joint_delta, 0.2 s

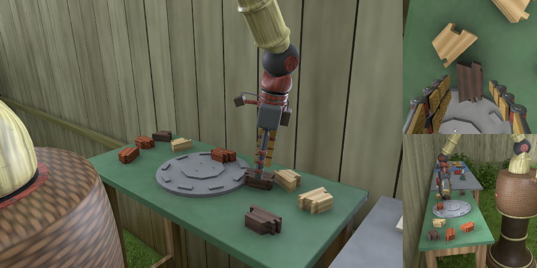R joints 10 33 31 83 15 36 41, 620 -60 62, -2 16 -99, -90 -44 -5, 68. Torso joints 310. Base. Camera -9 -478 416, 67 67 -33, 70 -72 -5

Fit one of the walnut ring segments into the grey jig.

R498510505496505489496500
